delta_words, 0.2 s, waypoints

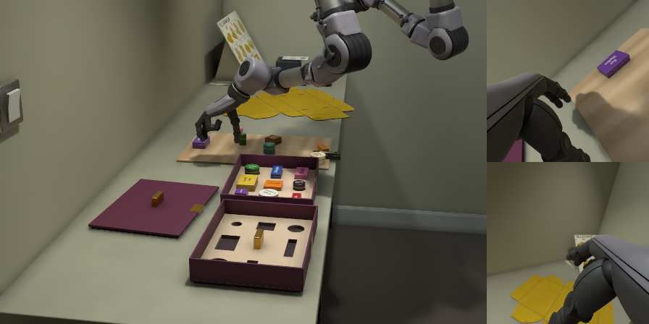R 270 343 2347, -56 82 6, -43 -36 83, 96, tips 15 -12 123, 26 105 124, 5 106 125, -16 106 122, -40 102 103. L -67 591 1884, 0 100 0, 96 0 -29, 83, tips 15 2 124, 25 -95 125, 5 -96 125, -11 -40 66, -27 -38 59. Base. Camera 676, 0 33 94, 100 0 0

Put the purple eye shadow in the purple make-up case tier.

R right 0 L left 8 away 19 cw 9 open 1t500501500i500500500m500500500r500500500l500500500
